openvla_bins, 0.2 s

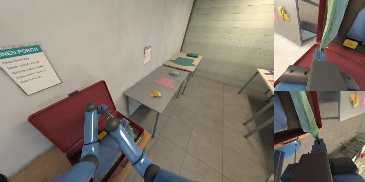R -64 280 698, 32 42 85, 52 -83 22, 6. L -258 193 817, 22 37 90, -57 80 -19, 4. Base. Head 0 38. Camera 1019, 0 -79 -62

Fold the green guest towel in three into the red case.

123 140 129 122 124 133 17 123 140 129 123 125 131 5 128 128 128 128 128
